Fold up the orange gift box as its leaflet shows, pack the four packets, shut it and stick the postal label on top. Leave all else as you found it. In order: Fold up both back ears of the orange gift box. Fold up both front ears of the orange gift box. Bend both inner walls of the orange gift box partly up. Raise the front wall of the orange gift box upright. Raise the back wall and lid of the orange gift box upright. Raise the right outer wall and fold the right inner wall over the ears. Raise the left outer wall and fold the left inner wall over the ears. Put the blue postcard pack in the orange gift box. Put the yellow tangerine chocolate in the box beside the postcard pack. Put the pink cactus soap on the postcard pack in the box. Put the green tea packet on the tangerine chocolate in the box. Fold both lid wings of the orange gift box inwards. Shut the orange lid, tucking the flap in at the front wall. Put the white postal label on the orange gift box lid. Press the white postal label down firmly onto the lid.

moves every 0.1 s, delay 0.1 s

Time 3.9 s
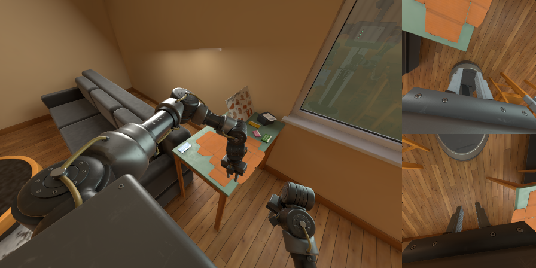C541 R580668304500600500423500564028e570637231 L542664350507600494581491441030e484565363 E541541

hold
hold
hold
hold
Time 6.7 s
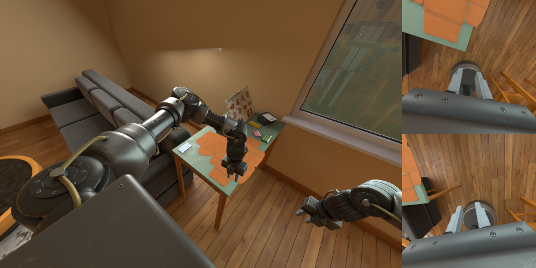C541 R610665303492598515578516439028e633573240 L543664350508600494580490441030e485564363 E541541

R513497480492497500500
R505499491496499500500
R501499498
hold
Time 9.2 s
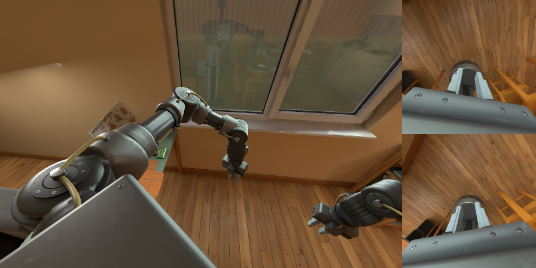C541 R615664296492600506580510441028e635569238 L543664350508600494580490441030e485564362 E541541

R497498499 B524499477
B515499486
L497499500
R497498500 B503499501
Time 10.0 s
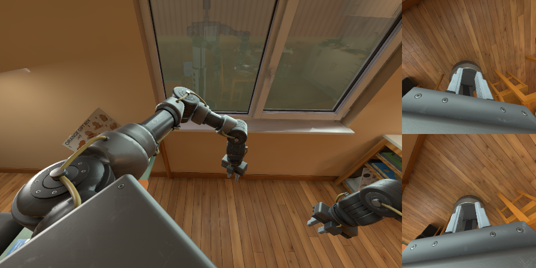C541 R616663297493600506580510441028e636569240 L543663351508600494580490441030e486564364 E541541

B523500543
R498499501 B527501550
R498499501 B531501558
L499500500 B534502565
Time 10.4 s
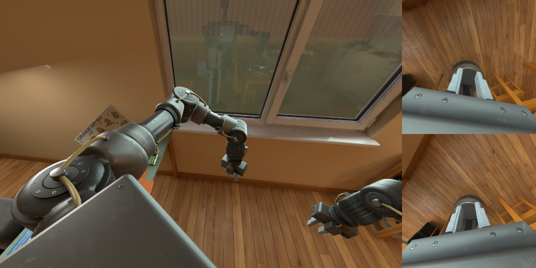C541 R615664296492600506580510441028e635569239 L543664351508600494580490441030e485564363 E541541

B537502570
B540503577
B543503579
L498500501 B545504583
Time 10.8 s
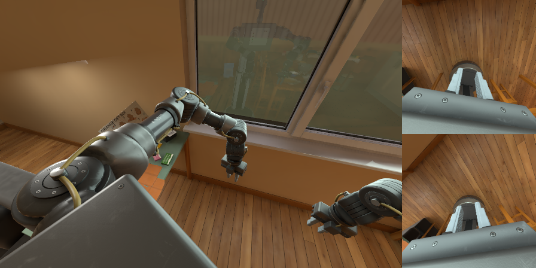C541 R615664297492600506580510441028e634569240 L542664351508600494580490441030e484564363 E541541

B547504585
R499500501 B548504587
B550505589
B551505591
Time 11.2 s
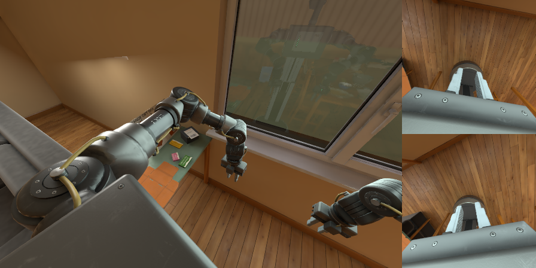C541 R615664297492600506580510441028e635569240 L542664351508600494580490441030e484564363 E541541

B551505590
B551505589
B551505589
B550505586
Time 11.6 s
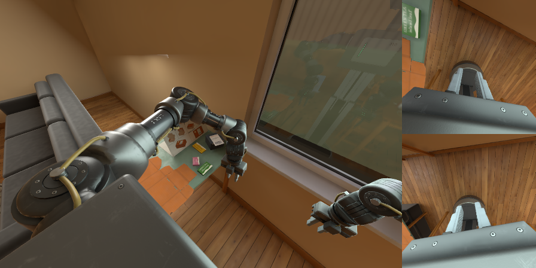C541 R615664297492600506580510441028e634569240 L542664351508600494580490441030e484564363 E541541

B550505584
B548505581
B546505577
B543504573
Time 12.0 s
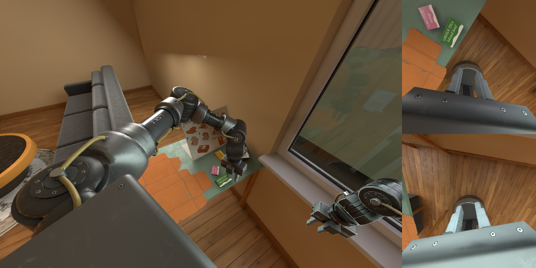C541 R615664297492600506580510441028e634569240 L542664351508600494580490441030e484564363 E541541

L499499499 B541504568
R499499498 B538504563
B535503558
B531503551
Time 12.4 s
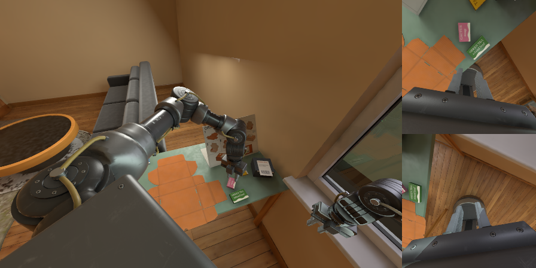C541 R615664297492600506580510441028e635569239 L542664350508600494580490441030e484564363 E541541

B528503546
L500499499 B525502541
B521502531
R500499498 B516502525
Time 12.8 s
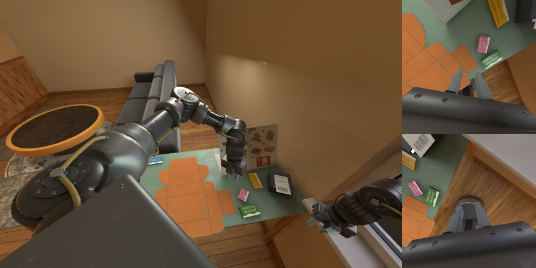C541 R615664297492600505580510441028e635569239 L542664350508600494580490441030e484564363 E541541

L501499498 B511502519
B508501513
R500499498
B501501507
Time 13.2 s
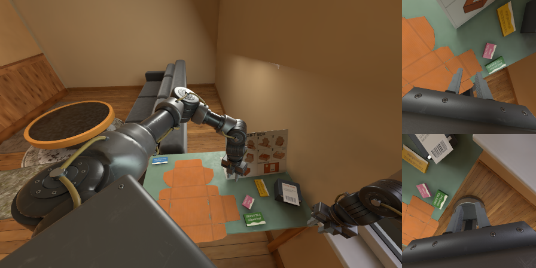C541 R615664296492600505580509441028e635569239 L543664350508599494580490441030e485564363 E541541

B499501516
B500501531
B500501543
L497501502 B500501553
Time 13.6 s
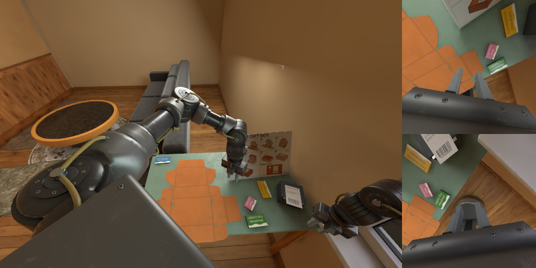C541 R615664297492600506580510441028e634569240 L542663351508600494580490441030e484564364 E541541

R498500503 B500501561
B500501569
L499499499 B499501574
B499502579
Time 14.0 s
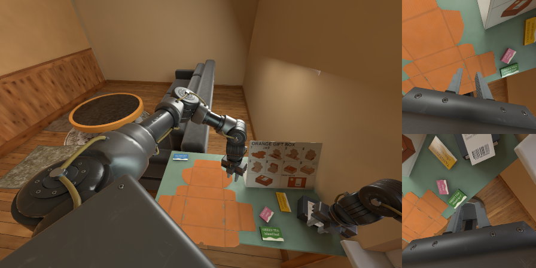C541 R615664297492600506580510441028e635569239 L542664350508600494580490441030e484564363 E541541

B499502581
B499502580
B499502578
B499502575
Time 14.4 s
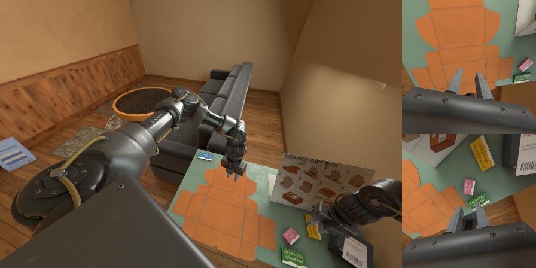C541 R615664297492600506580510441028e635569239 L542664350508600494580490441030e484564363 E541541

B499502568
B498502559
B498502550
B498502540
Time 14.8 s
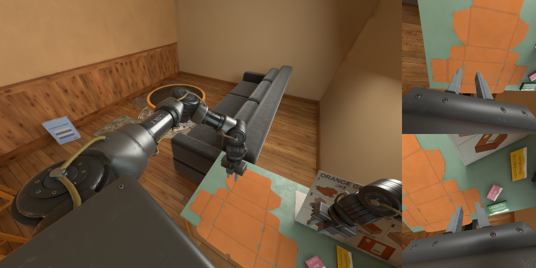C541 R615664297492600505580509441028e635569239 L542664350508599494580490441030e484564363 E541541

B499502530
R501500499 L502500499 B499502515
R502500498 L503500499
hold
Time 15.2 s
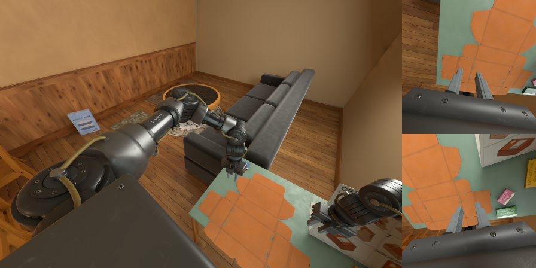C541 R615664297492600505580509441028e635569239 L543664350508599494580490441030e485564363 E541541

hold
hold
hold
hold
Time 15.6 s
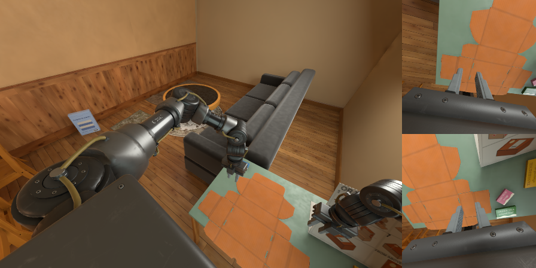C541 R615664296492600506580510441028e635569240 L543664350508600494580490441030e485564363 E541541

hold
hold
hold
B500500500 E492503
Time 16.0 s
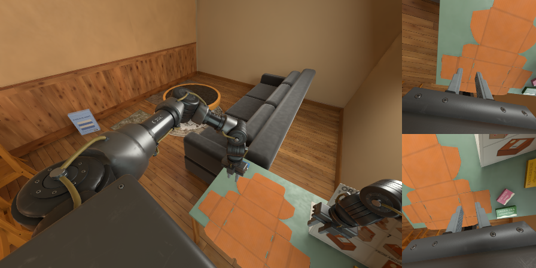C541 R615664296492600506580510441028e635569239 L543664350508600494580490441030e485564363 E541541

E469511
E435523
E401536
E377544
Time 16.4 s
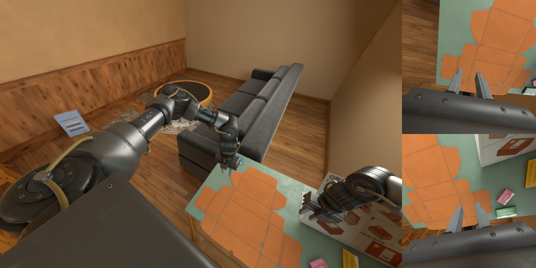C543 R608663307492600505585510449028e633568252 L531663354508600495585490449030e472564361 E535543

E369547
E379544
E406534
E443521
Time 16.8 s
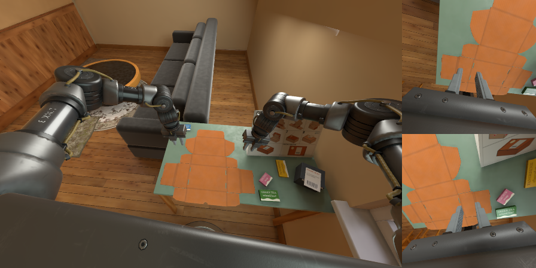C554 R556659351490600500599510497028e604564316 L465659354510600500599490497030e410560331 E505554

hold
hold
hold
hold
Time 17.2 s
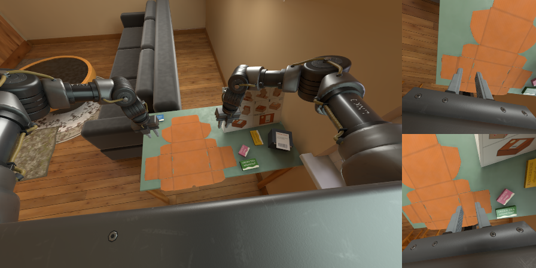C558 R531658360491600498598510516028e586563335 L442658346510600502598490516030e393558313 E494558

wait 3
R500504500e500504500 L500504500e500504500
R500511500e500511500 L500511500e500511500
R500519500e500519500 L500519500e500519500
R500524500e500524500 L500524500e500524500
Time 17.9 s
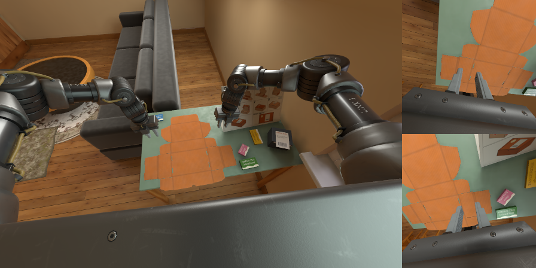C558 R531658361491600498598510516028e586563335 L442658346510600502598490517030e393558313 E494558

R500529500e499527500 L500529500e501527500
R500528500e499527500 L500528500e501527500
R500526500e499526500 L500526500e501526500
R500522500e500523500 L500522500e500523500
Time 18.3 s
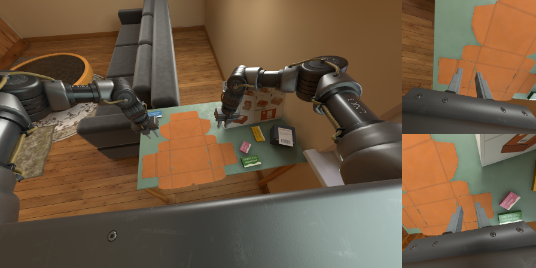C558 R531659360491600498598510516028e585564335 L442659345510600501598490517030e393559312 E494558

R500521499e500522500 L500521500e500522500
R500521500e500521500 L500521500e500521500
R500520500e500520500 L500520500e500520500
R500519500e500519500 L500520499e500520500
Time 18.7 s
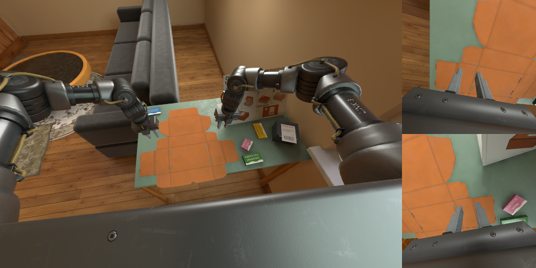C558 R531659360491600498598510516028e585564335 L442659346510600502598490517030e393560312 E494558

R500518500e500519500 L500518500e500519500
R500518500e500518500 L500518500e500518500
R500516500e501517500 L500515500e499517500
R500510500e502512501 L500510499e498512500
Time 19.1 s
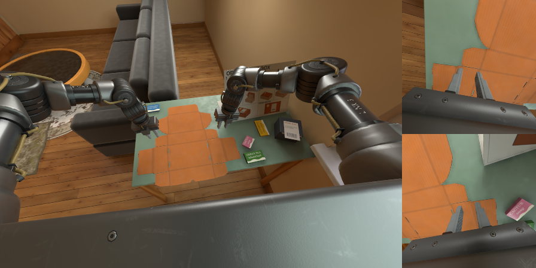C558 R531660360491600498598510516028e585564335 L442660346510600502598490517030e393560312 E494558

hold
hold
R500499499
hold
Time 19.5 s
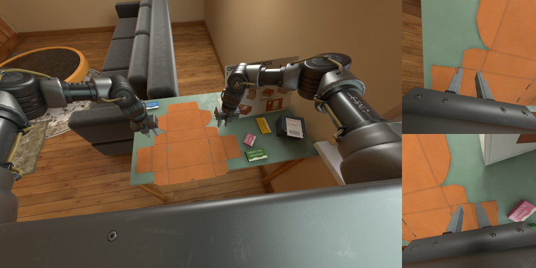C558 R531657360491600498598510516028e586562335 L442657345510600502598490517030e392557312 E494558

hold
hold
hold
hold
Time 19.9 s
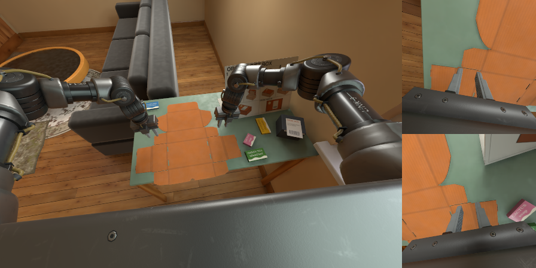C558 R531657360491600498598510516028e586562335 L442657345510600502598490517030e392558312 E494558

L500500500
hold
R499502500 L500502500
R494512500500500501500 L496513500500500499500
R488525501500500502500 L492526500500500498500
R486535500 L491535500
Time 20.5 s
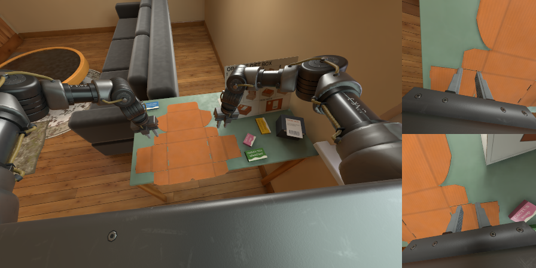C558 R529660361490599498598511516028e585563335 L441660346511599501598489517030e392559312 E494558

R489536501500500501500 L495535501
R494529500 L499528501
R499518500500500501500 L501518500501500500500
R501508499 L501508500
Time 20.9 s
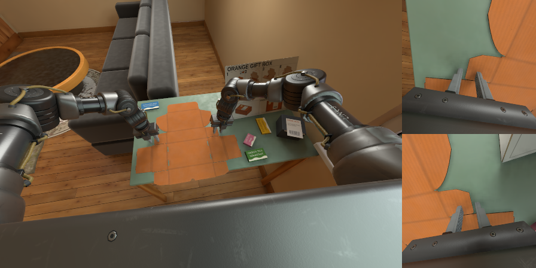C558 R526673360488599498598512516028e579572334 L439673346512599501598488517030e394568311 E494558

hold
hold
R496502499500500498500 L504502500499500501500
R493501498500500497500 L508501501499500502500
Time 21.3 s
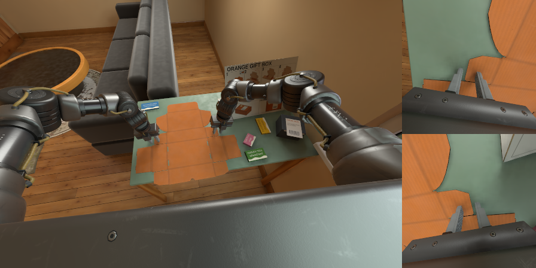C558 R526673361488599498598512517028e579574334 L439673346511599502598489517030e394569311 E494558

R491501498 L510501501500500501497
R494501499 L507501501500500500500
hold
R496501500
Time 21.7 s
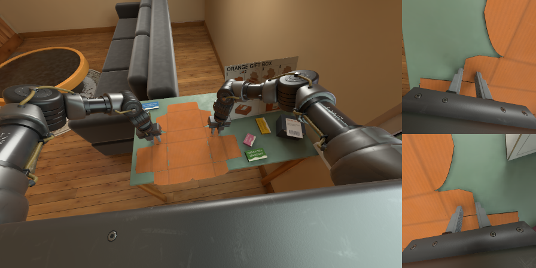C558 R524674360491600498598509516029e575574334 L441674347509600502598491517028e397569313 E494558

R492501504 L499501505
R488501509 L495501510
R483501514 L490500515
R481500516 L488500518
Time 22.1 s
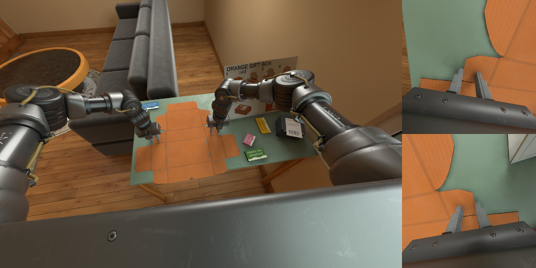C558 R522674363492600498598508516029e572574335 L439674349509600501598491517028e397569313 E494558

R480501517 L487501517
R483500514 L490500515
R487498509 L494498510
R492495503 L499495506
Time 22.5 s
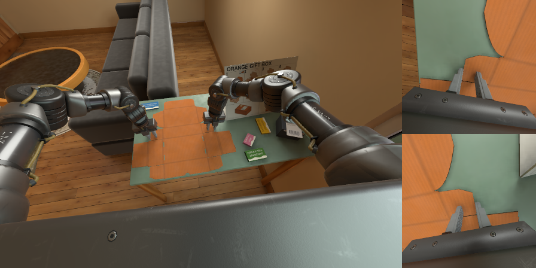C558 R517674368492600498598508516029e563574335 L434674354509600501598491517028e398569313 E494558

R495492501 L503492502500501499500
R496489499 L505489500
R495486499500500503500 L507486500501501497500
R493484498500500505500 L508484501501500495500
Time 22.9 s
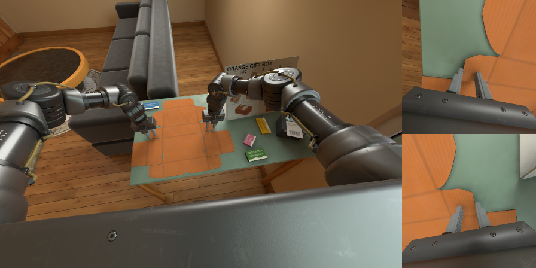C558 R516671368492600498598509516029e563572335 L434671355509600501598491516028e398567313 E494558

R490483498499500507500 L510482502501500493500
R487482498498500509500 L512481502501500491500
R484481498498500511500 L516481502502500489500
R481482497498500512500 L519482503502500488500
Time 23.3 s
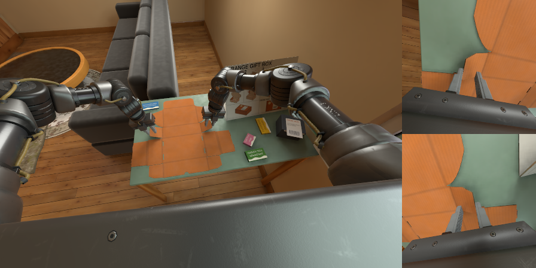C558 R513664368483599497597517516029e568569336 L436664355517599503597483516028e393564312 E494558

R478485497498500512500 L522485503502501488500e491496495
R476488496498500512500 L523488504502501488500
R475492496498500513500 L525492504502500487500
R474496496498499513500 L525496504501500487500
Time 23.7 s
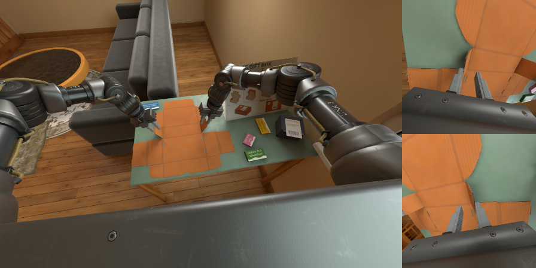C558 R506658367469595495594531515029e572569337 L444658357531595506594468515027e389562311 E494558

R474501496498499513500 L526501504501500487500
R473505496497500513500 L526505504501500488500
R475511496498501510500 L525511504501500490500
R476517496499500507500 L523516503501500493500
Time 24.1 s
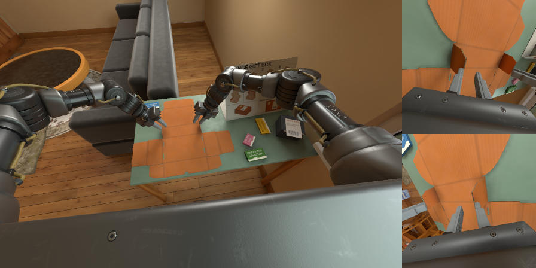C558 R496656366453588492587547514028e574572336 L454656359546588508587453514027e388566309 E494558

R477517497 L522517504501500495500
R482517498500500502500 L518517503
R487517497 L514517501
R491517498 L510517501
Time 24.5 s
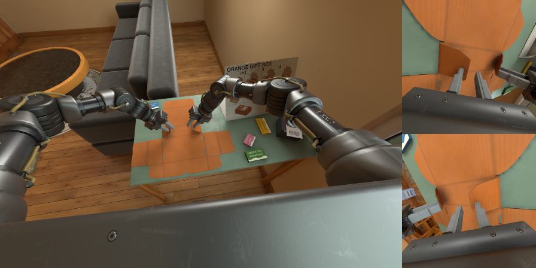C558 R488664364449586492585551514028e568578333 L462663359551586508584448514027e393573309 E494558

R494515499 L506515501
R496513499 L505513501
R498507500
L501502500
